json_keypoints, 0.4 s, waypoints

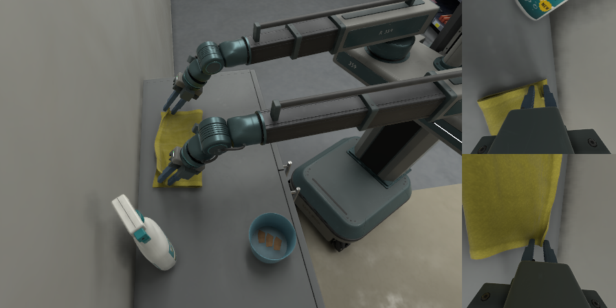R 769 -414 28, 51 -31 -80, 68 -42 60, 17. L 896 -186 28, 51 -32 -80, 68 -42 60, 18. Camera 941 200 681, -31 -46 -84, -83 56 0
{"right": {"points": [707.1, -376.9, 124.2, 756.1, -406.4, 17.1, 781.6, -422.1, 39.6]}, "left": {"points": [835.5, -147.8, 124.0, 909.3, -193.8, 39.2, 883.5, -178.1, 16.7]}}

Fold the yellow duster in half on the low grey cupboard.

{"right": {"points": [707.5, -376.3, 130.8, 756.3, -405.8, 23.6, 782.0, -421.7, 46.3]}, "left": {"points": [834.9, -148.2, 130.5, 908.7, -194.1, 45.7, 882.7, -178.3, 22.9]}}
